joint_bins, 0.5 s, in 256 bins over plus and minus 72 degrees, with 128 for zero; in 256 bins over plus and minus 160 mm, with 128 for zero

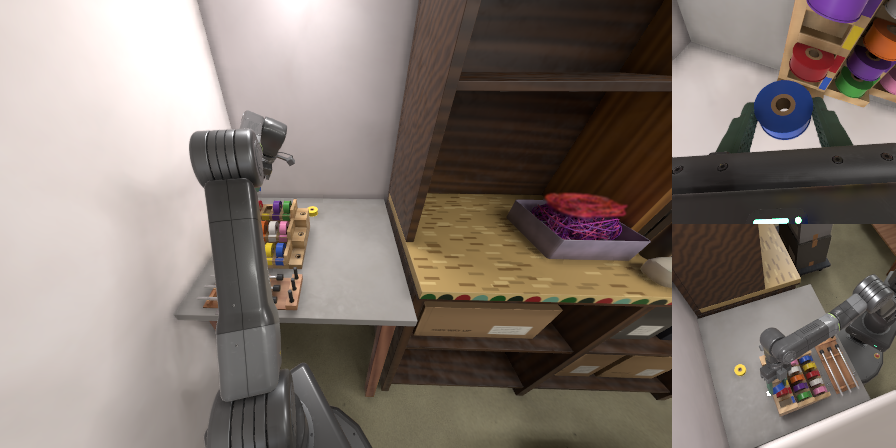R joints 23 47 38 27 80 82, 723 -237 225, 39 32 -86, -90 34 -28, 55. Torso joints 469. Base. Camera -96 -50 619, 66 -45 -60, -56 -83 0

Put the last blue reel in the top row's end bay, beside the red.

125 134 130 139 128 156 115 128 128 128 128
